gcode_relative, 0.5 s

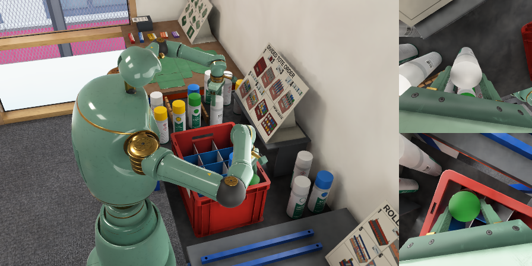R 469 -276 215, 14 -19 -97, -81 -59 0, 63. L 553 305 190, 1 0 -100, -69 -73 -1, 63. Base. Camera -37 -1133 1264, 25 73 -64, 95 -32 1

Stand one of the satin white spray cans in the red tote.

T1 G91 G1 X-0.2 Y-0.5 Z-12.3 A0.1 B0.0 C0.2 S52.5
T2 G91 G1 X0.0 Y0.0 Z0.0 A0.0 B0.0 C0.0 S53.0
